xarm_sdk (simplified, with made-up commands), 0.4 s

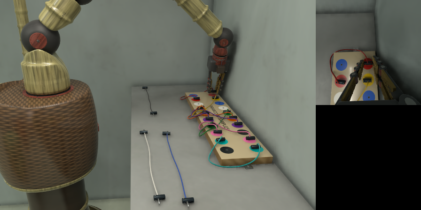R 771 -4 58, 14 35 -93, 96 -29 3, 29. Base. Camera 56 -1056 475, 35 86 -37, 93 -37 0
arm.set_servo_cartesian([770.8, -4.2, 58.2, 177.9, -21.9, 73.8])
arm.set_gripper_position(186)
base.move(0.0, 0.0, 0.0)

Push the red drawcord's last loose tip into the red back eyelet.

arm.set_servo_cartesian([771.9, 0.4, 52.8, 177.5, -2.8, 73.1])
arm.set_gripper_position(122)
